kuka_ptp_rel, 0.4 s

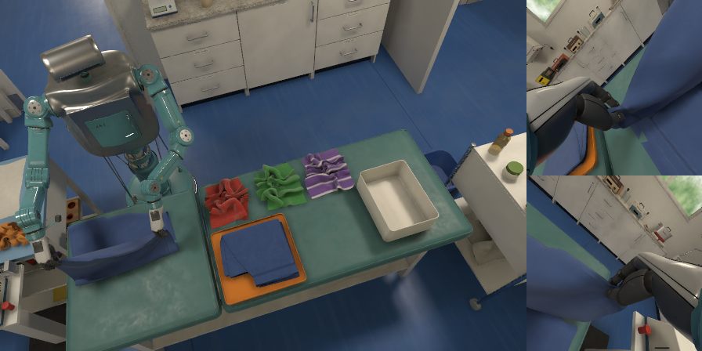R joints 52 23 -14 77 20 -74 13, 667 -326 920, 10 -1 -100, 99 -10 10, 0, tips 16 41 123, 22 52 126, 2 47 124. L joints 57 13 -54 72 16 -63 43, 642 80 829, 10 -1 -100, -99 9 -10, 0, tips 18 -41 123, 21 -55 126, 3 -47 123. Torso joints 290. Base. Camera 1423 379 2253, -53 12 -84, 33 94 -7

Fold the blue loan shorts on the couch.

R: PTP_REL {A1 -0.12, A2 0.02, A3 -0.01, A4 0.41, A5 -0.08, A6 -0.22, A7 0.15}
L: PTP_REL {A1 -0.12, A2 0.20, A3 0.04, A4 0.41, A5 -0.01, A6 -0.11, A7 0.06}
SET_base({forward 2.0, left -1.3, turn_left 0.06})
